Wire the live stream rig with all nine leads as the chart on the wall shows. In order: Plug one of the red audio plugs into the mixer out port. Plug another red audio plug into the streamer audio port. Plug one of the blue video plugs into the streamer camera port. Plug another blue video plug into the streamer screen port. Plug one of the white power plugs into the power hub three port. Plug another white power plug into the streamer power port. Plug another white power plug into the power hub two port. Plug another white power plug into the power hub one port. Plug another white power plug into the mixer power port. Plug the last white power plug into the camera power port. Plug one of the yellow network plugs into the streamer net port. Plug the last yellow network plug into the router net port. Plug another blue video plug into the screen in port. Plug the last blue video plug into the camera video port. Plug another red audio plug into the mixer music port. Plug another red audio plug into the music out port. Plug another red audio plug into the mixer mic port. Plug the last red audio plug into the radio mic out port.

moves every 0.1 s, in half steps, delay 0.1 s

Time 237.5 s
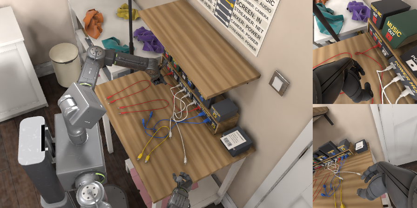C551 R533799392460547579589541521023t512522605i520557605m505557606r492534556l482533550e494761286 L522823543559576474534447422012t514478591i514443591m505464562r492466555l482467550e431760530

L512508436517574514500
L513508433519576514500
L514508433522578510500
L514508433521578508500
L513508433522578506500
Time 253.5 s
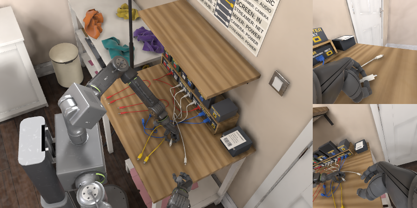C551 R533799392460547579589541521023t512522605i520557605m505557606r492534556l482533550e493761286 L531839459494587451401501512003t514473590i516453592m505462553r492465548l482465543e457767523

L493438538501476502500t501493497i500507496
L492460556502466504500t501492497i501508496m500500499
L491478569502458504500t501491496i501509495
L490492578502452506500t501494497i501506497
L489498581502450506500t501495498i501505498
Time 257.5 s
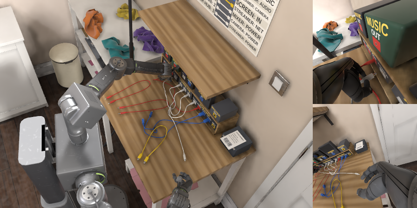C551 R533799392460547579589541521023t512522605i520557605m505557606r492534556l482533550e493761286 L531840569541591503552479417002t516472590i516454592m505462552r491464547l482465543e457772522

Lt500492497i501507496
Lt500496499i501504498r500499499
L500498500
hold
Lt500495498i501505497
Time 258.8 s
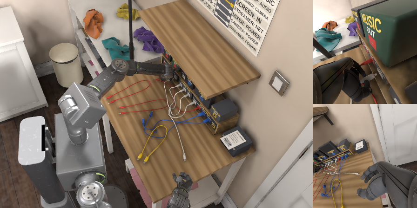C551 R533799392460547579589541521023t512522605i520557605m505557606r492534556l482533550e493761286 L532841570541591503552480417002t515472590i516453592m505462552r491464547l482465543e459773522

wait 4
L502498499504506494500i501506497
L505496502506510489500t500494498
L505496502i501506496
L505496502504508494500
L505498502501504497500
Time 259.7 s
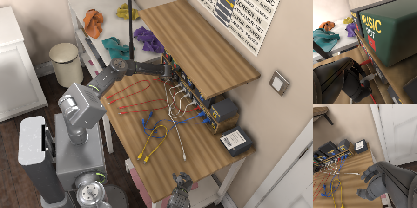C551 R533799392460547579589541521023t512522605i520557605m505557606r492534556l482533550e493761286 L533841570545589504547479414002t515472590i516453592m505462552r491464547l482465543e457773522

L506498504
L506498504
L505498502
hold
hold
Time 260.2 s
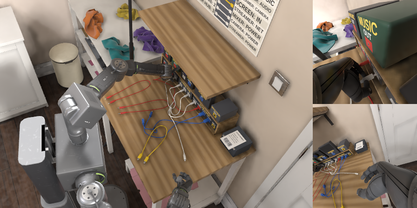C551 R533799392460547579589540521023t512522605i520557605m505557606r492534556l482533550e493761286 L534840571546589503546479414002t515472590i515453592m505462552r491464547l482465543e458773522

Lt501493497i502508496
Lt501492496i502509495
Lt501490495i501510494
L502498499t501489495i501512493
Lt501488494i499513491
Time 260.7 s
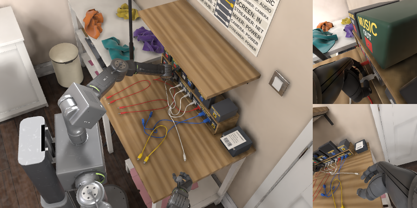C551 R533799392460547579589540521023t512522605i520557605m505557606r492534556l482533550e494761286 L534841571546589503546479414002t515472590i521453593m505462552r491464547l482465543e458773522

Lt502488494i497514490
Lt503490495i500512492
Lt503494498i501508495
Lt503493497i501509494
Lt502491496i500510493
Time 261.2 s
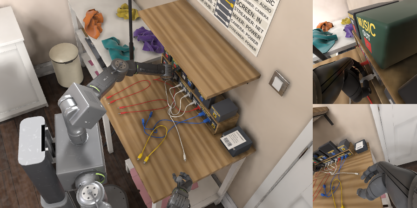C551 R533799392460547579589540521023t512522605i520557605m505557606r492534556l482533550e493761286 L535840571546589503546479414002t514472590i517453592m505462552r491464547l482465543e459773522

L497498497t503490495i501512492
L495498493t503488495i500514491
L492498492i499514490
L488498492t502490495i501512492
L487498495t502494498i502507496
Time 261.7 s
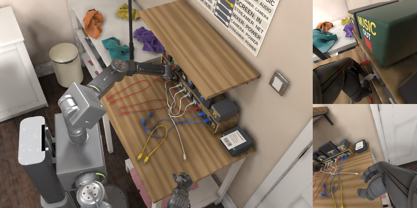C551 R533799392460547579589541521023t512522605i520557605m505557606r492534556l482533550e493761286 L534841570546589503546479414001t515472590i515453592m505462552r491464547l482465543e457773522

Lt501495498i501506496
hold
hold
hold
hold
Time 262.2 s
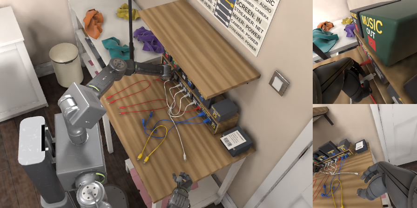C551 R533799392460547579589541521023t512522605i520557605m505557606r492534556l482533550e493761286 L533841570546589503546479414002t515472590i516453592m505462552r491464547l482465543e456773523

L500498500500502500500
L501498502500504500500
L503498501
L503498503
L503498503
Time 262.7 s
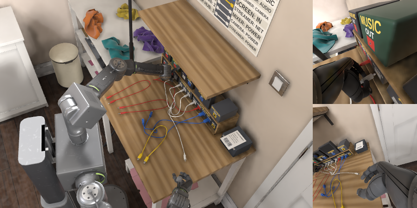C551 R533799392460547579589541521023t512522605i520557605m505557606r492534556l482533550e493761286 L533841570546589502545479413002t515472590i516453592m505462552r491464547l482465543e456773522

L505498502
L505498502
L505498502
hold
hold
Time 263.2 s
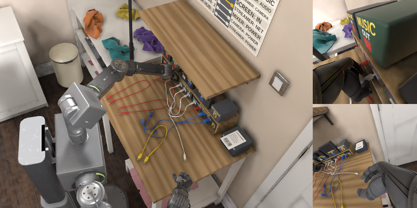C551 R533799392460547579589540521023t512522605i520557605m505557606r492534556l482533550e493761286 L535841571546589502545479413002t515472590i516453592m505462552r491464547l482465543e458773522

hold
Lt501493498i501508496
Lt501492497i502509495
Lt501490497i502510494
Lt502487494i502513491m500500501
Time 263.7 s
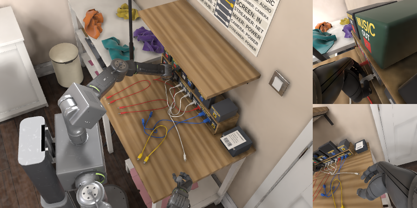C551 R533799392460547579589540521023t512522605i520557605m505557606r492534556l482533550e493761286 L534841571546589503545479413002t515472590i518453592m505462552r491464547l482465543e458773522

L502498499501500497500t503480488i502520483r500501501e508494499
L504498498503500497500t504477484i503523479
L504498500t504478486i504522481
L507498501t505480488i505520484m500500499r500499499
L510498502t505478486i505522481
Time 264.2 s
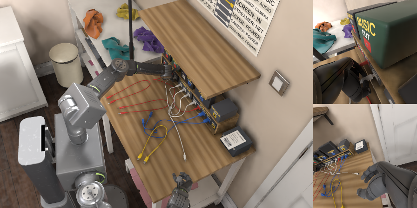C551 R533799392460547579589540521023t512522605i520557605m505557606r492534556l482533550e493761286 L535841571547588503545480413001t513471590i516453592m505462553r491464547l482465543e459772522

L512498502t506476484i506523479
L514498503
L515498504
L515498504
L516498506
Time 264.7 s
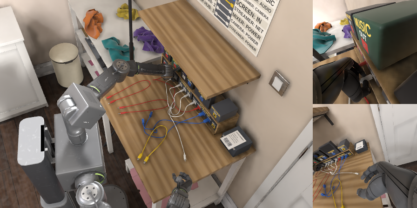C551 R533799392460547579589540521023t512522605i520557605m505557606r492534556l482533550e494761286 L536841572547588504545480413000t512471590i515453592m505462552r491464547l482465543e461773520

L515498504
Lt506476483i506523480
hold
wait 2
L504498498t505480487i505521484
L501498497t505484491i504517488
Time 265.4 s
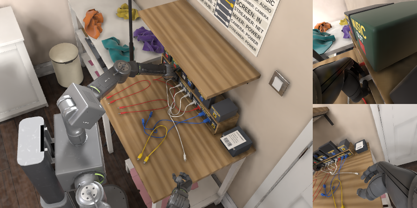C551 R533799392460547579589540521023t512522605i520557605m505557606r492534556l482533550e494761286 L537841572547588504545480413000t512471590i515453592m505462552r491464547l482465543e462774520

L498498494t504488494i503514492
L496498495t503490495i502512493
L495498493t502491496i502511494
Lt502492497i502510495
L498498494t501493497i500509495
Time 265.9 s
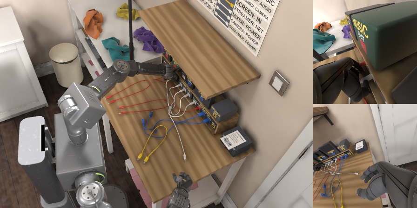C551 R533799392460547579589541521023t512522605i520557605m505557606r492534556l482533550e494761286 L537841572547588504545480413001t514471590i517453593m505462552r491464547l482465543e460773521

hold
Lt500494497
Lt500494498i501508496
hold
Lt500495498
Lt500496498i501506497
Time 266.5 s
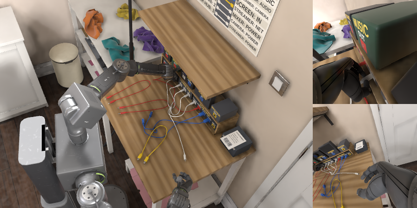C551 R533799392460547579589541521023t512522605i520557605m505557606r492534556l482533550e493761286 L537841572547588503544480413003t515472590i515452593m505462552r491464547l482465543e460773521

Lt500498499i500502499
Lt500501500i500499500
Lt500501500i500499500
Lt500502500i500498500
Lt500503500i500498500
Lt499506500i499493499m500500502r500501501l500500501
Lt500504500m500501505l501502502
Lt500501500i499495499m500501507r500502505l500502504
Lm500501506r500501503l500501503
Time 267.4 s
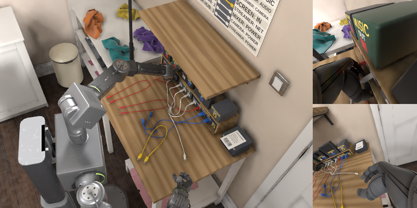C551 R533799392460547579589541521023t512522605i520557605m505557606r492534556l482533550e493761286 L537841571547588504544480413011t514478590i515446592m505463556r492465548l482466544e460773521

Li500497499m500500505r500502503l500500502
L494494501t500499500r500501504l501500501
L487486499l500500501
L474470496i499498501r500499503l500500501
L460454489r500500501l500500501
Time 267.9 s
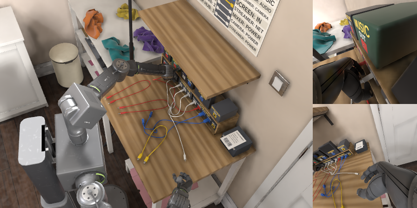C551 R533799392460547579589541521023t512522605i520557605m505557606r492534556l482533550e493761286 L536839571547588504545480413011t514477590i515444591m505464562r492467554l482467547e458772522

L440438478i500500501r500500501l501500501
L425428467i500502500l500500501
L414428459l500500501
L413432455l500500502
L426444460
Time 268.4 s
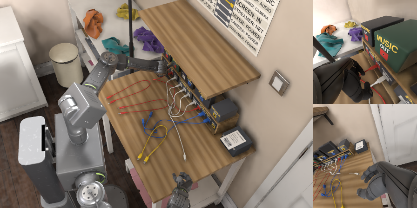C551 R533799392460547579589541521023t512522605i520557605m505557606r492534556l482533550e493761286 L523828566547588504545480413010t514476590i514444592m505463562r492467555l482467549e439765528

L443460468
L465474480
hold
hold
hold
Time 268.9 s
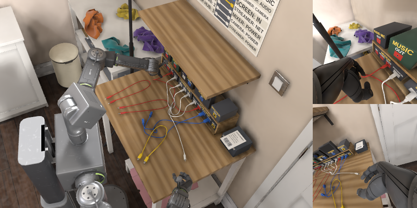C551 R533799392460547579589541521023t512522605i520557605m505557606r492534556l482533550e494761286 L515822562547588504544480413010t514476590i514444591m505463562r492467555l482467550e431763529

hold
L504500483500506500500t500502500i500499500
L508500464502516499500
L518504431502532499500
L526506399504548500500
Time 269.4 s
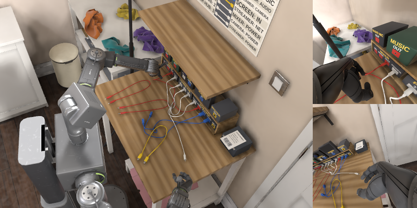C551 R533799392460547579589541521023t512522605i520557605m505557606r492534556l482533550e494761286 L516822557547588501538480410012t514478590i514444592m505463562r492467555l482467550e430764530

L534508372506560499500
L540508356508568499500e507498501
L541510349507572497500
L543510344506574498500
L543510342505576496500
